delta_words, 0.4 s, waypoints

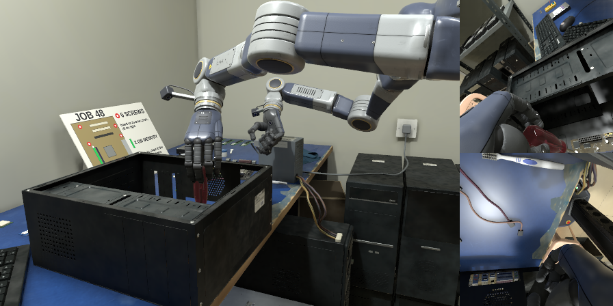R 72 239 1103, -65 24 -73, 50 85 -16, 8, tips 18 31 106, 18 63 108, 7 44 74, -10 40 66, -21 39 59. L -72 228 750, 0 100 -1, 13 1 99, 22, tips 16 -30 124, 22 -65 125, 5 -68 125, -12 -59 120, -28 -65 109. Base. Camera 411, 0 24 97, 100 2 0

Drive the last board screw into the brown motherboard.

R right 0 open 1t500500500i501499500m500500500r500500500l500500500 L right 2 down 1 near 1 cw 39 close 15t503463483i498518494m501519491r500500500l500499500 B500500500
